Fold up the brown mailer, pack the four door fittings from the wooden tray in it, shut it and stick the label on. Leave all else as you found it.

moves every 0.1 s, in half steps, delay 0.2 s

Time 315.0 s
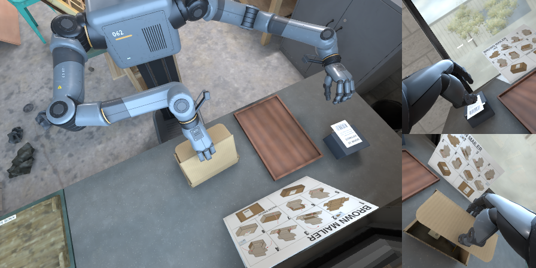C567 R491666310495599510547512412058t517509623i527584624m506583624r484583621e390622322 L627672357511575435478566572028t517476624i525431625m506431624r485431621e545651453

R494536511486500493500t500507500i500496500m500498500r500495500 L516502501
R495524507479500486500e480514502 L500496500500500498500
R495516505472500483500t501508500i500497500m500498500r500496500
R498514502472500485500t501507500i500496500m500497500r500497500
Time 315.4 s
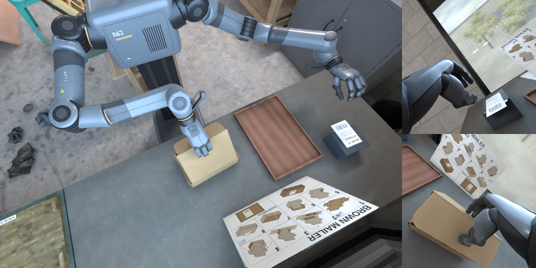C567 R489675314498600504547505412056t517510623i527582624m506583624r484581621e387627323 L640673359527565429477576560028t517476624i525431625m506431624r485431621e543657445

R500514500477500487500i500495500m500497500r500499500
R500512498479498488500t500505500r500498500
R502510498481500490500t501505499i500496500m500498500
R502508498484500493500t501506499i500496500m500498500 L500500500
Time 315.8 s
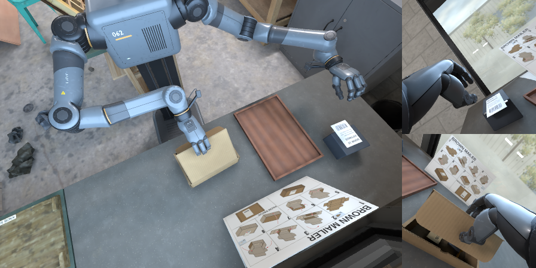C567 R488677314509598484546482413048t517515624i526579624m506580624r485577621e383631324 L639673359527564428478577560028t517476624i525431625m506431624r485431621e543657445

R501508496489500494500i500496500m500497500r500499500
Ri500496500
Rt501505500i500496500m500498500r500499500
Rm500498500
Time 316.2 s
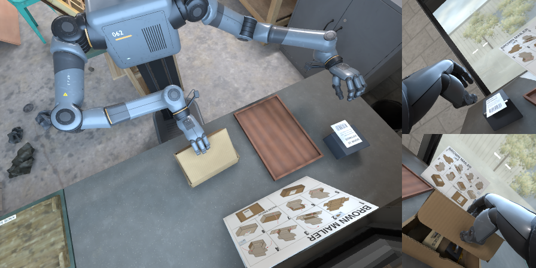C567 R489678314515595472545468416043t517518623i526577624m506578624r485576621e382633325 L639673359527564428478577560028t517476624i525431625m506431624r485431621e543657445

Rr500499500
hold
R500504498498500500500e504496499
R498512502491500496500e498502500
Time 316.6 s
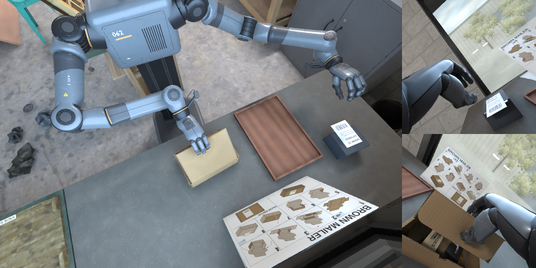C567 R489678314516595472545468417041t517518623i526576625m506576624r485575621e382634325 L639673359527564428478577560028t517476624i525431625m506431624r485431621e543657445

R494522509484500491500t501504500m500499500r500499500e499516506
R489538517475502487500t500501500i500499500e499534513
R488550521466502483500t500499500i500501500m500501500r500501500e503542516
R490552521468500484500t500498500i500502500m500502500r500502500
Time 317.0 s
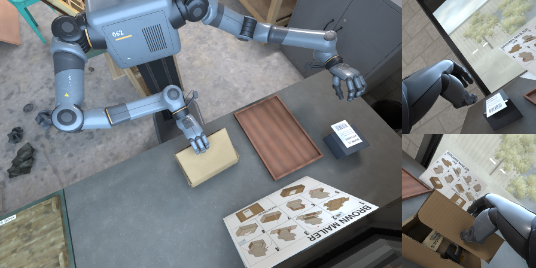C567 R488680315519592465544461419041t517519623i526575625m506576624r485575621e382635325 L639673359527564428478577560028t517476624i525431625m506431624r485431621e543657445

R493546516479500488500t500498500i500503500m500503500r500503500
R496530509502500502500t500497500i500503500m500503500r500504500
R497516507528502515500t501494500i501506500m500506500r499507500
R497506505537502521500t501494500i501506500m500506500e494484493
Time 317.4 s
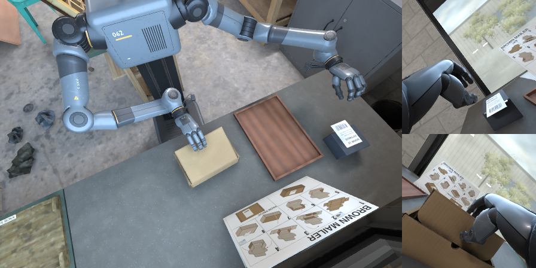C567 R486689319528580446537439430045t516516623i526577625m506578624r485576621e383643329 L639673360527564428478577560028t517476624i525431625m506431624r485431621e543657446

R495504505537502521500t501496500m500505500
R497504505532502518500t500499500
R497508505528500515500t500498500i500504500m500503500r500503500
R497508505523500512500t500494500i501508500m500508500r499507500
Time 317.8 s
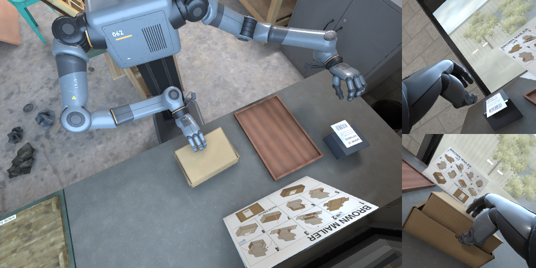C567 R485692321517593467542463417058t517510624i527584625m506585624r484583621e381641328 L639673360527564428478577560028t517476624i525431625m506431624r485431621e543657445

R497508507519500510500t500494500i501506500
R497508505516500509500i500502500m500506500e505490495
R498508502514500507500t500497500i500501500m500504500r500503500
R498510502514500507500t500494500i500504500m500507500r499506500
